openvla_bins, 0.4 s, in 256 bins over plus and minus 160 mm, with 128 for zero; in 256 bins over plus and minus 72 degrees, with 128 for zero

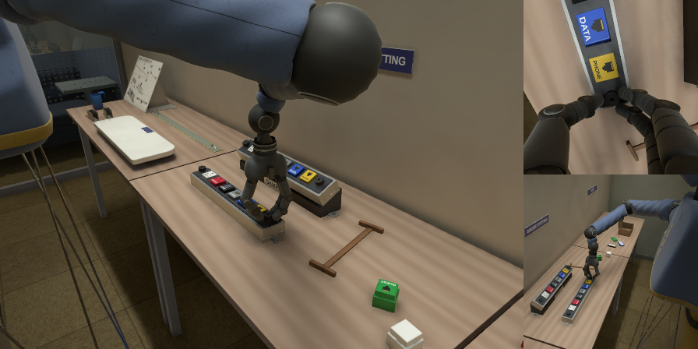R 16 102 1043, 4 90 43, 96 -16 24, 21, tips 0 -23 176, 15 22 178, -15 19 177. Base. Camera 1396, -4 -90 -43

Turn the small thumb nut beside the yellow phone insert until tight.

128 125 127 127 113 121 41 128 127 128 128 128 128 128 131 128 128 128 128
